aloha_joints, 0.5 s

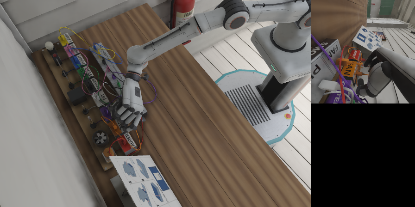R joints 5 73 43 -79 -67 28, 960 134 91, 80 26 -54, -21 97 15, 31, tips 21 30 161, 23 104 158, 9 63 99, -14 58 88, -31 56 80. Torso joints 582. Base. Camera 947 606 1119, -15 -44 -89, -94 33 0
[0.085, 1.272, 0.755, -1.385, -1.163, 0.485, 0.23, 0.021, 0.030, 0.161, 0.023, 0.104, 0.158, 0.009, 0.063, 0.099, -0.014, 0.058, 0.088, -0.031, 0.056, 0.080, 0.582, 0.000, 0.000, 0.000]

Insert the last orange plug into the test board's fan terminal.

[0.122, 0.890, 1.283, -1.310, -1.186, 0.326, 0.26, 0.021, 0.028, 0.164, 0.022, 0.106, 0.165, 0.009, 0.062, 0.105, -0.014, 0.058, 0.093, -0.031, 0.056, 0.084, 0.582, 0.000, 0.000, 0.000]
